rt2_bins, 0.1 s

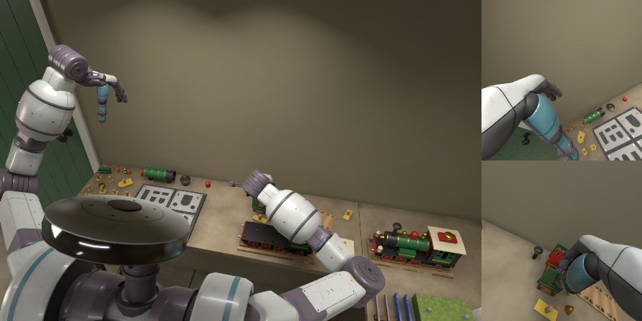R 766 -175 87, 10 -2 -99, 98 -17 10, 0, tips 21 48 153, 34 67 154, 9 68 155. L 728 394 476, 0 0 -100, -100 0 0, 119, tips 22 14 152, 33 -129 154, 9 -130 154. Base. Camera -212 -284 1115, 75 15 -64, 21 -98 1

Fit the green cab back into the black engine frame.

0 128 128 138 128 128 130 255 128 128 128 128 128 128 128 128 128 128 128 128 128 128 128 0 128 128 128 128 128 128 128 128 128 128 128 128
